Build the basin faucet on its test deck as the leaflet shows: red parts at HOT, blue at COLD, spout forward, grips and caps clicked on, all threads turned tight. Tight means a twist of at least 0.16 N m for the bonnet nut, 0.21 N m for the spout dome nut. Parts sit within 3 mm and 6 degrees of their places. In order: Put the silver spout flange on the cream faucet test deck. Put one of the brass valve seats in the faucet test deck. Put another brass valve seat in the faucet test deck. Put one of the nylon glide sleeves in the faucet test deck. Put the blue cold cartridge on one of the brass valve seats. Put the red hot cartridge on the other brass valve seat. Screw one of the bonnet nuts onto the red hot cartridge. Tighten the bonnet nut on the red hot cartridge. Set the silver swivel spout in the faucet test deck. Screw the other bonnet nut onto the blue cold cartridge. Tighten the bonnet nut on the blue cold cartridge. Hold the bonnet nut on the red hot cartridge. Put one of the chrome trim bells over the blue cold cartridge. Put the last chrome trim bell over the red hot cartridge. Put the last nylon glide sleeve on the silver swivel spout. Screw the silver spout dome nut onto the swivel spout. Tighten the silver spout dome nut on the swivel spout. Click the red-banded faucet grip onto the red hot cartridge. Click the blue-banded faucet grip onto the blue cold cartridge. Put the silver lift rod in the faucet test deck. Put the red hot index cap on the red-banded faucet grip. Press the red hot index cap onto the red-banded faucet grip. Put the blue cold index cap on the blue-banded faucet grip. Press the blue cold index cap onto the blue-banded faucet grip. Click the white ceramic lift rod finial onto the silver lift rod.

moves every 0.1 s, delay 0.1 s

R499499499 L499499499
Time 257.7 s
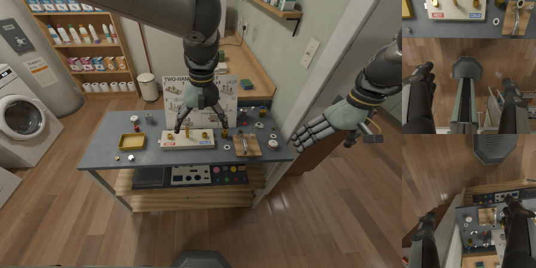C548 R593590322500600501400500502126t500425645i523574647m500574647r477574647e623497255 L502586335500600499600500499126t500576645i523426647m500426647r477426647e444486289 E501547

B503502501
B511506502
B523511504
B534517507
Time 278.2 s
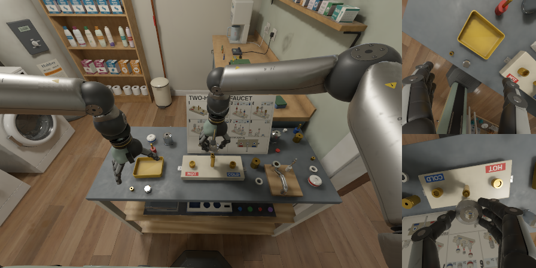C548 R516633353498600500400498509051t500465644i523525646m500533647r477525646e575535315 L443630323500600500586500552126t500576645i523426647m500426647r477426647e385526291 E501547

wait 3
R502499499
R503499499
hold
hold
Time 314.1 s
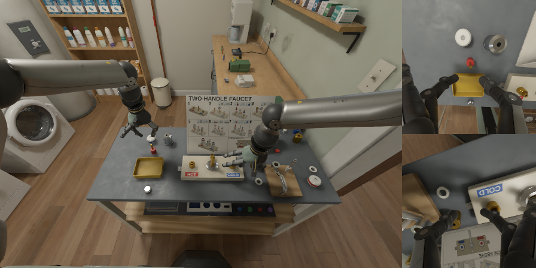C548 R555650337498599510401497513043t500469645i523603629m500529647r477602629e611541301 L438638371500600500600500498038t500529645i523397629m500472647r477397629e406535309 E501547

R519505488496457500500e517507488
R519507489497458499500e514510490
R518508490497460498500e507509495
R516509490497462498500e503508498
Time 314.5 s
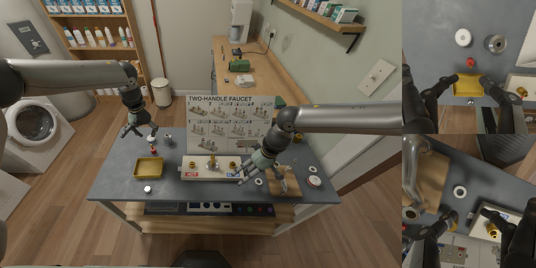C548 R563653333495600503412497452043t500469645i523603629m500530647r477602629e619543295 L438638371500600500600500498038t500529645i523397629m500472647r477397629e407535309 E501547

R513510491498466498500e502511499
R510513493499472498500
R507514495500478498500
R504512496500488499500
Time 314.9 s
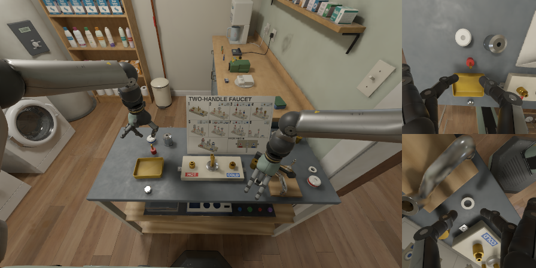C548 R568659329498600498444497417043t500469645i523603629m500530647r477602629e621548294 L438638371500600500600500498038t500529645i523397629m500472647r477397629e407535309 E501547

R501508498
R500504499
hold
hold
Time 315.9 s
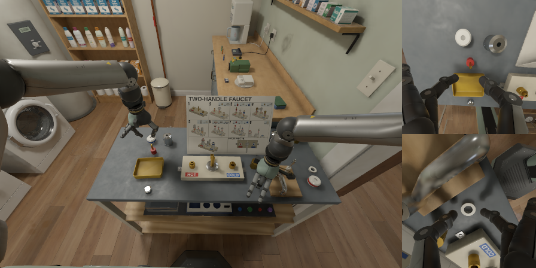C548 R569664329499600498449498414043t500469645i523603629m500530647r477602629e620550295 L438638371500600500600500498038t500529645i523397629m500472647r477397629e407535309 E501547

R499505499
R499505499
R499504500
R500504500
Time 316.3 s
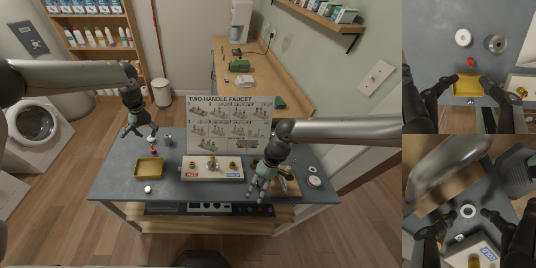C548 R569666329499600498449498414043t500469645i523603629m500530647r477602629e619552295 L438638371500600500600500498038t500529645i523397629m500472647r477397629e407535309 E501547

R500504499
R500505498
R500499499
hold
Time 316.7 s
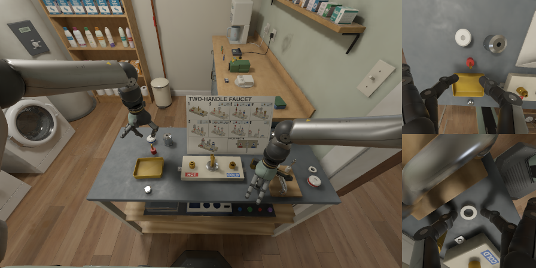C548 R569668329499600498449498414043t500469644i523603629m500530647r477602629e619553296 L438638371500600500600500498038t500529645i523397629m500472647r477397629e407535309 E501547

hold
hold
hold
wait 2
R499501498
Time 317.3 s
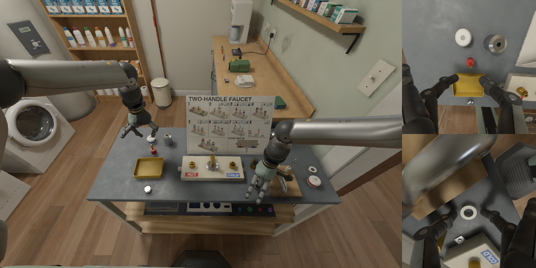C548 R569667329499600498449498414043t500468645i523603629m500530647r477602629e619553296 L438638371500600500600500498038t500529645i523397629m500472647r477397629e407535309 E501547

R499504498500501500500
R499507498
Rm500499500
R500506498t500503501m500495500
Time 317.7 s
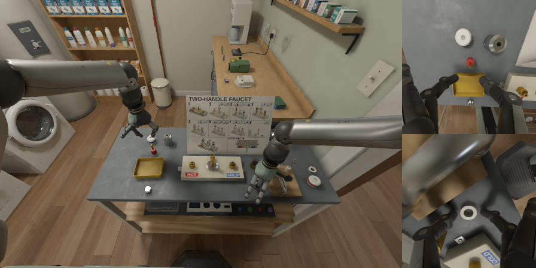C548 R569668330499600499448499415043t500468644i523603629m500530646r477602629e619553296 L438638371500600500600500498038t500529645i523397629m500472647r477397629e407535310 E501547

R500506498499500500500t500507501
R501506498500500500500t500510501
Rt500506501m500495500
Rt500505500m500495500
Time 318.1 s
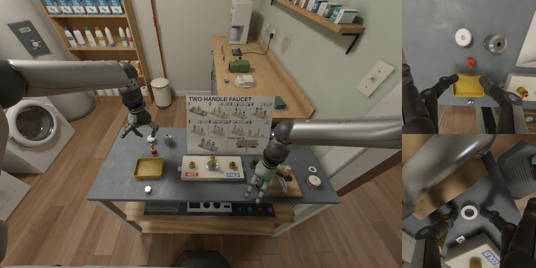C548 R569668330500600501448500415039t500471645i523603629m500528647r477602629e619553296 L438638371500600500600500498038t500529645i523397629m500472647r477397629e407536310 E501547

R500507496499499500500t500506500m500495500
R500506496m500495500
R501506497499500500500
R501506497t500506499m500495500
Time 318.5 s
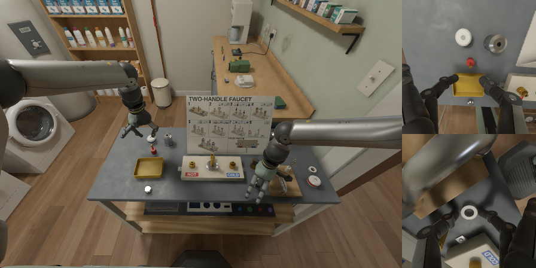C548 R569668330500600501448501414034t500472645i523603629m500524646r477602629e619553296 L438638371500600500600500498038t500529645i523397629m500472647r477397629e407535310 E501547

R501506496499500500500i500499501m500495499r500499501
Rt500507498i500496504m500492498r500494505
R501506497i500493506m500492498
R501506497499500500500i500493506r500494505
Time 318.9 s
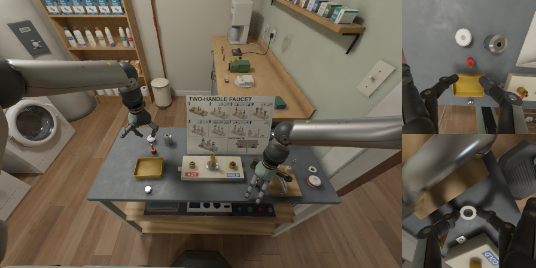C548 R569668330501600502448502415029t500474645i523601631m500521646r477600632e619553296 L438638371500600500600500498038t500529645i523397629m500472647r477397629e407535310 E501547

Ri500494505r500494505
Rt500506499i500495504r500493505
hold
R500500499500500500500i500497502r500494504
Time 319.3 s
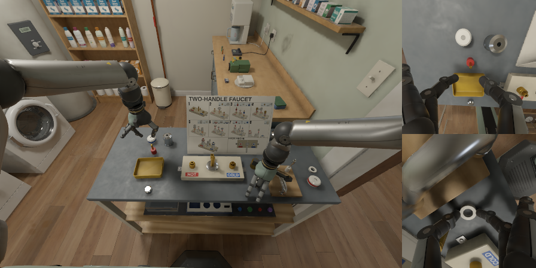C548 R569668330501600502448502415029t500474645i523594637m500521645r477592637e619553296 L438638371500600500600500498038t500529645i523397629m500472647r477397629e407535310 E501547

R501501499499500501500r500494503
R501502498497500501500
R501501496496500501500i500498501r500496502
R501500496m500493498r500496502
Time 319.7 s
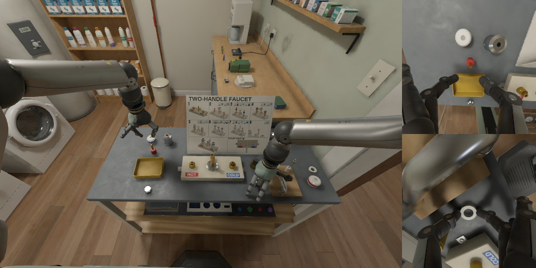C548 R569668330500600500448500415028t500476645i523591639m500521646r477585641e619553296 L438638371500600500600500498038t500529645i523397629m500472647r477397629e407535310 E501547

R501499497i500497502
R500498498i500497502
R500497499
R500496499
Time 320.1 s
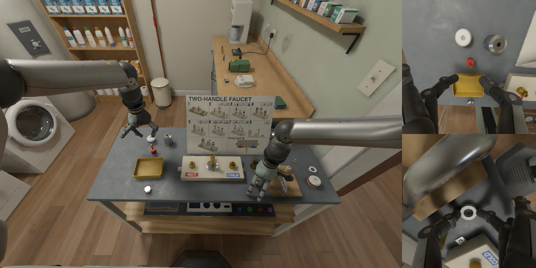C548 R569667329500600498448498415028t500476645i523588641m500521646r477582643e619553296 L438638371500600500600500498038t500529645i523397629m500472647r477397629e407535309 E501547

R500495499
R499494499
R499495500
R500497500
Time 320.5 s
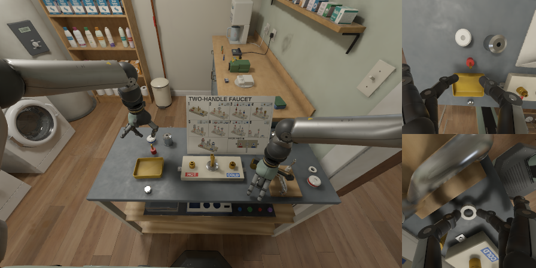C548 R569665329500600498448498415028t500476645i523587641m500521646r477582643e620552295 L438638371500600500600500498038t500529645i523397629m500472647r477397629e407535309 E501547

hold
hold
R496493500500501500500
R491485502500503500500
R483479505501504500500
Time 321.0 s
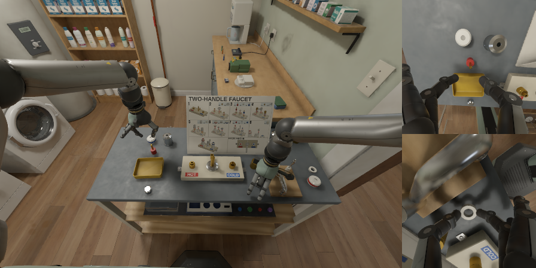C548 R569664329500600498447498415028t500476645i523587641m500521646r477582643e619551295 L438638371500600500600500498038t500529645i523397629m500472647r477397629e407535309 E501547

R476475507500504500500
R469471510500504500500
R464469511500504499500e473484519
R462470512500505499500e468484520
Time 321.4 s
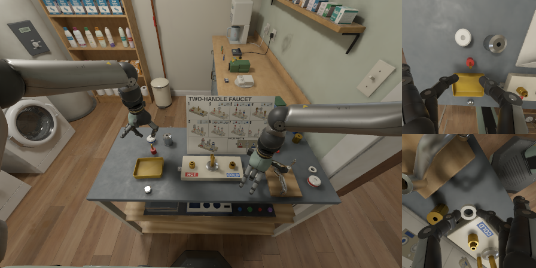C548 R559654333499600499442499418028t500476645i523587641m500521646r477582643e614547299 L438638371500600500600500498038t500529645i523397629m500472647r477397629e407535309 E501547

R460472513500505500500e469488518
R460475512500505500500e467490517
R458476513500505500500e463489517
R457480514500505500500e458487516
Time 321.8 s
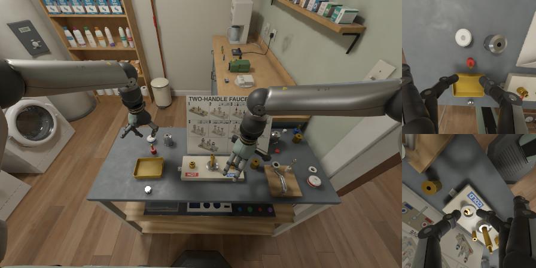C549 R542642339500600499437499423028t500476645i523587641m500521646r477582643e601541307 L438638371500600500600500498038t500529645i523397629m500472647r477397629e407535309 E501547

R456482515500505500500e455484514
R459487513500505500500e459489511
R464491511500504501500
R472497509500504501500
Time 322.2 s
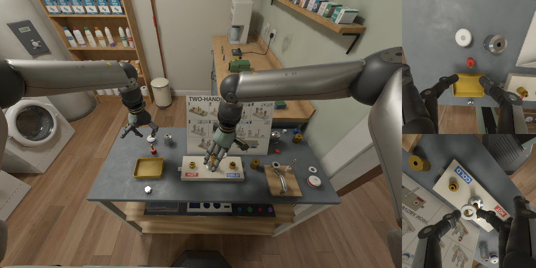C549 R523634345500600499431499428028t500476645i523587641m500521646r477582643e584535313 L438638371500600500600500498038t500529645i523397629m500472647r477397629e407535309 E501547

R478501507501503500500
R487505503501502500500
R494506501
R499504500500501501500
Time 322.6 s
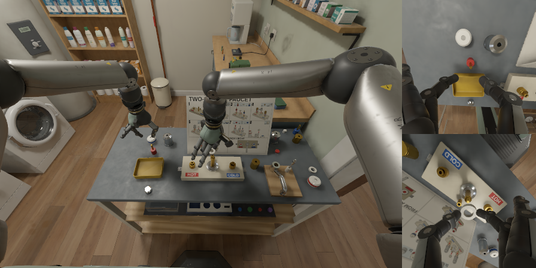C549 R513635348500600499428499431028t500476645i523587641m500521646r477582643e574536315 L438639370500600500600500498038t500529645i523397629m500472647r477397629e407535309 E501547

hold
hold
hold
hold
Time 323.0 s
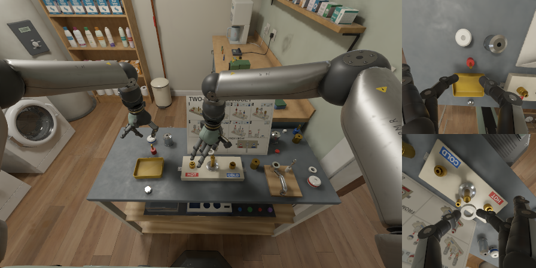C549 R513636349499600499427498432028t500476645i523587641m500521646r477582643e573537315 L438639370500600500600500498038t500529645i523397629m500472647r477397629e407535309 E501547

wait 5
R502499497500500499500
R504499496
R505499495500500499500
R505499495500500499500
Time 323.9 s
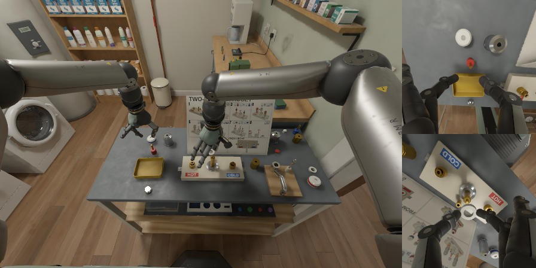C549 R513636348500600499427499432028t500476645i523587641m500521646r477582643e574537315 L438639370500600500600500498038t500529645i523397629m500472647r477397629e407535309 E501547

R505500495500500499500
R505500495500500498500
R505501495
R503502496500500499500
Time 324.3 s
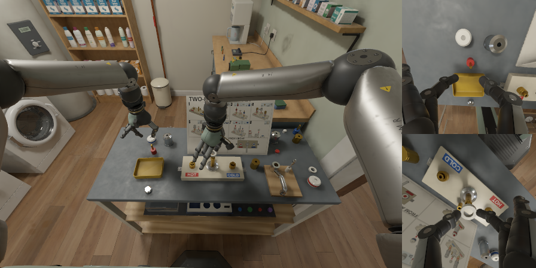C549 R515636346502600498427500432028t500476645i523587641m500521646r477582643e574537315 L438639370500600500600500498038t500529645i523397629m500472647r477397629e407535309 E501547

R502504497500500499500
R501505498500500499500
R501505499
R501504499
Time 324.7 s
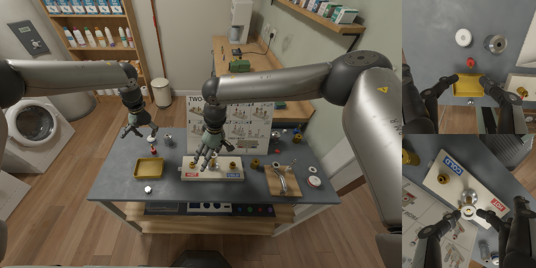C549 R516638346504600498427501432028t500476645i523587641m500521646r477582643e574538315 L438639370500600500600500498038t500529645i523397629m500472647r477397629e407535309 E501547

R501504499
R501505498
R501505498
R501505499
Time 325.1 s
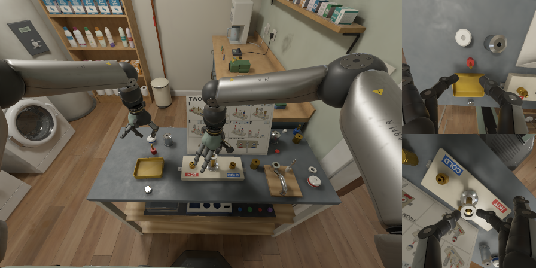C549 R516640346504600498427502432028t500476645i523587641m500521646r477582643e574539316 L438639370500600500600500498038t500529645i523397629m500472647r477397629e407535309 E501547

R501503499
hold
hold
R501505499
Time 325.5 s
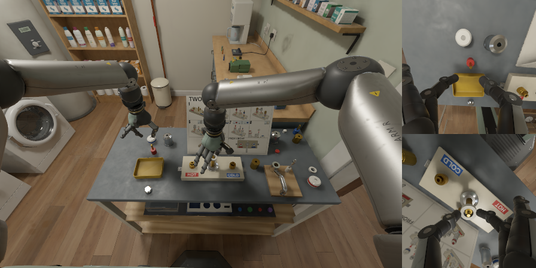C549 R516642346504600498427502432028t500476645i523587641m500521646r477582643e573540316 L438639370500600500600500498038t500529645i523397629m500472647r477397629e407535309 E501547

R501511499
R501515499m500492498
R500515499
R500516498
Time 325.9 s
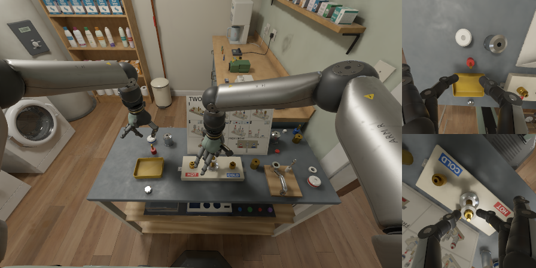C549 R516646346504600498427501432027t500476645i523587641m500521646r477582643e573543316 L438639371500600500600500498038t500529645i523397629m500472647r477397629e407535309 E501547

R501516498
R501516499
R501515499
R501511499
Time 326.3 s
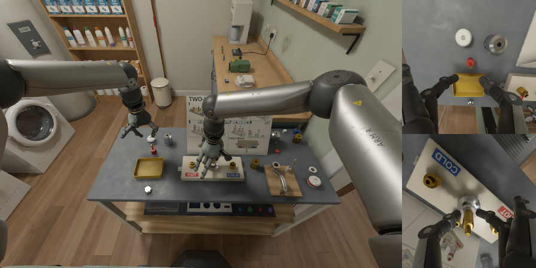C549 R516653346504600498427501432027t500476645i523587641m500521646r477582643e572547317 L438639370500600500600500498038t500529645i523397629m500472647r477397629e407535309 E501547

R501506499
hold
hold
hold
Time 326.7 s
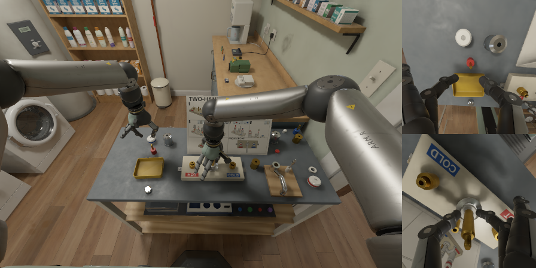C549 R516657346504600498427502432027t500476645i523587641m500521646r477582643e571550317 L438639370500600500600500498038t500529645i523397629m500472647r477397629e407535309 E501547

Rt500502500m500496499
Rt500499500m500499500
Rm500501500
hold
Rt500499500m500501500
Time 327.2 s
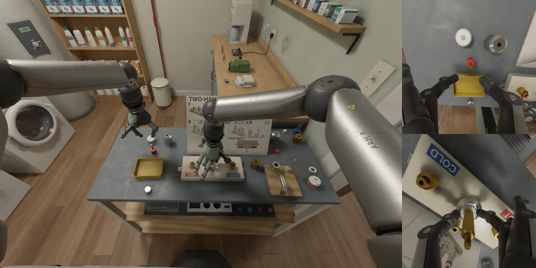C549 R516657346504600498427502432030t500474645i523587641m500522646r477582643e571550317 L438639370500600500600500498038t500529645i523397629m500472647r477397629e407535309 E501547

Rm500501500
Rt500495500i500501499m500505500r500501499
Ri500508494m500506500r500511494
Ri500511492r500515491
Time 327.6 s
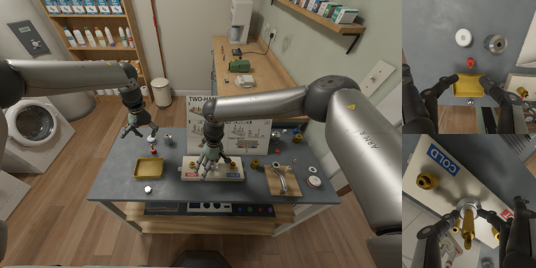C549 R516657346504600498427502432034t500472645i523587641m500524646r477582643e571550317 L438639370500600500600500498038t500529645i523397629m500472647r477397629e407535309 E501547

Ri500512491r500515490
Ri500509493r500510492
Ri500506495r500507494
hold
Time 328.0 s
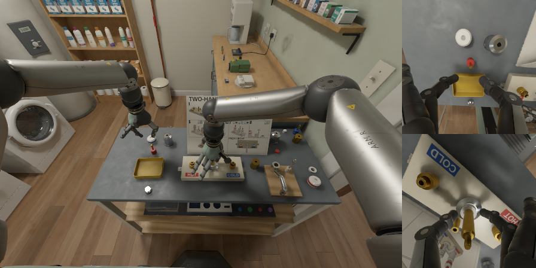C549 R516657346504600498427502432041t500469645i523600632m500528646r477599632e571550317 L438639370500600500600500498038t500529645i523397629m500472647r477397629e407535309 E501547

Ri500502498r500503498
hold
hold
R500492499500501500500
R502484497500502500500
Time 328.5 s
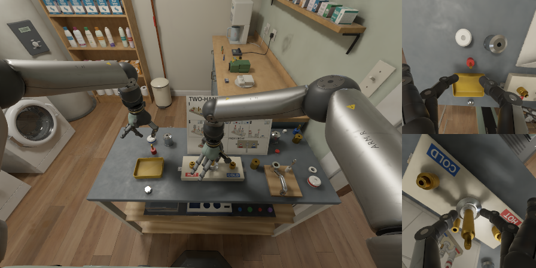C549 R516657346504600498427502432041t500469645i523602629m500528646r477603629e571550317 L438639370500600500600500498038t500529645i523397629m500472647r477397629e407535309 E501547

R509480489500504500500
R517481479500507501500t500502500m500499501
R525485471500509501500t500503499i500499501m500496499
R532488469500510500500t500502500i500501500m500499500
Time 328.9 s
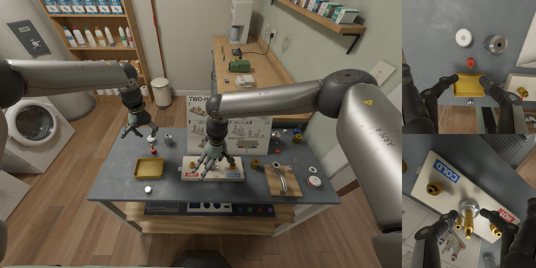C549 R519650341503600498423501437041t500469645i523602629m500528646r477603629e578546315 L438639370500600500600500498038t500529645i523397629m500472647r477397629e407535309 E501547

R537489475500511500500
R541488484500512501500e539489483
R544487493500512501500e537482480
R544487501500512500500e534486480
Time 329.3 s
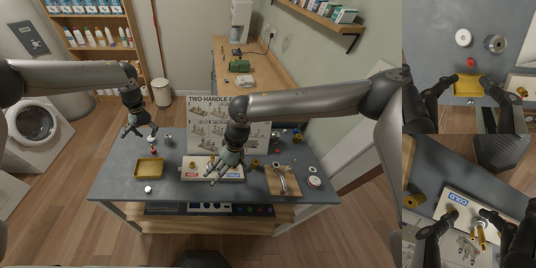C548 R535644332502600499413501450038t500471645i523603629m500527646r477603629e596541310 L438638371500600500600500498038t500529645i523397629m500472647r477397629e407535309 E501547

R544487508500513500500e531492481
R543488513500513500500
R543488517500513500500
R541489519500513500500
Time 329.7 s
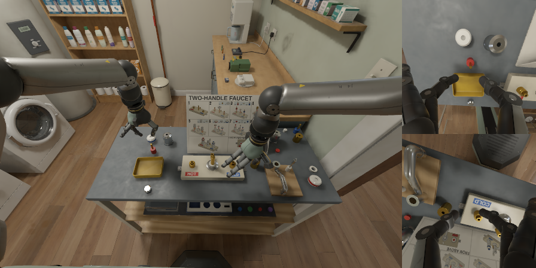C548 R553638335501600499405500467038t500471645i523603629m500527646r477603629e610536301 L438637371500600500600500498038t500529645i523397629m500472647r477397629e407535309 E501547

R538489520500513500500
R536489520501512500500
R530491517501511500500
R525493514501511500500
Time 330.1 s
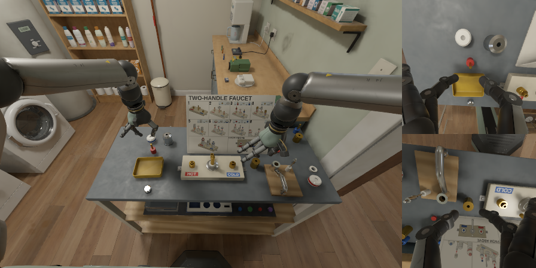C549 R570633343500600499401500486038t500471645i523603629m500527646r477603629e618536294 L438637371500600500600500498038t500529645i523397629m500472647r477397629e406535309 E501547

R518494511501511499500e500497499
R513495507501510499500
R506497503500506500500
R502499500500502500500
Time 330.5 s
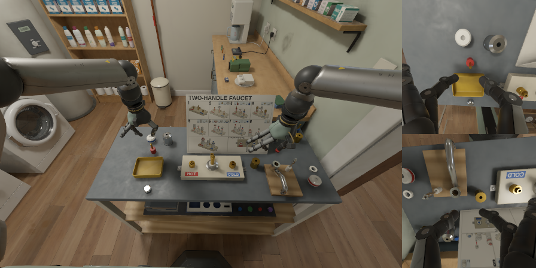C549 R579631349500600500400500502038t500471645i523603629m500527646r477603629e620535292 L438637371500600500600500498038t500529645i523397629m500472647r477397629e406534309 E501547

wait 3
R499499499
hold
R499499499
hold
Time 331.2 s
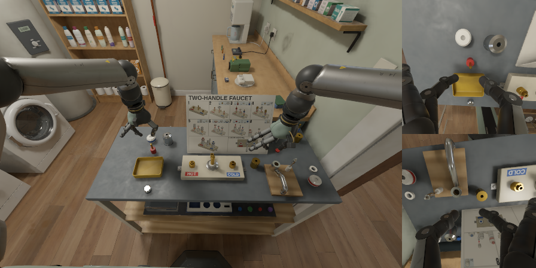C549 R579631349500600500400500504038t500471645i523603629m500527646r477603629e620535292 L438637371500600500600500498038t500529645i523397629m500472647r477397629e406534309 E501547

hold
B501500501
B505499511
R499499499 B513499529
B521498545
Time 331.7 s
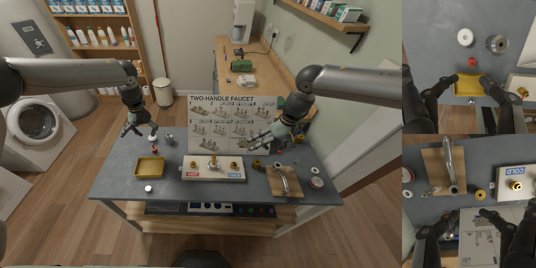C548 R579631349500600500400500504038t500471645i523603629m500527646r477603629e620535291 L438636371500600500600500498038t500529645i523397629m500472647r477397629e407535311 E501547

B525498550
B523498546
B516499533
B507499515
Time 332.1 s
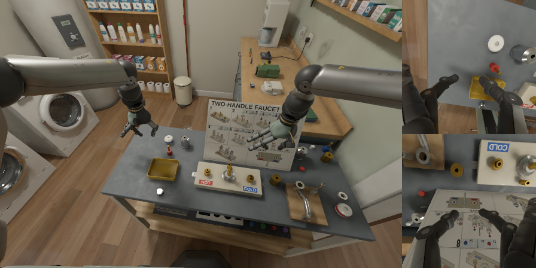C549 R579631349500600499400500504038t500471645i523603629m500527646r477603629e621535288 L438638370500600499600500498038t500529645i523397629m500472647r477397629e408535308 E501547

hold
hold
hold
hold
